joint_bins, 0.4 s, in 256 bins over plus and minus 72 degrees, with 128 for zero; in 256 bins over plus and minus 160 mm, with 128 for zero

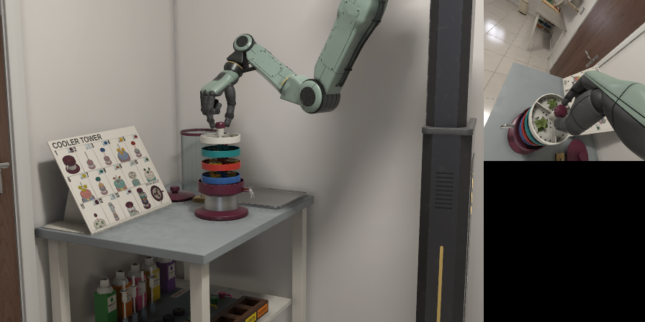R joints 27 24 97 40 -111 -66, 585 -119 300, -1 0 -100, 54 84 0, 20, tips 19 29 149, 20 83 151, 8 52 90, -13 49 79. Torso joints 833. Camera -238 1842 548, 35 -92 -17, -93 -36 -1

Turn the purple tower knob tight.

128 127 130 127 130 132 0 128 131 128 128 123 127 128 128 128 128 128 128 128
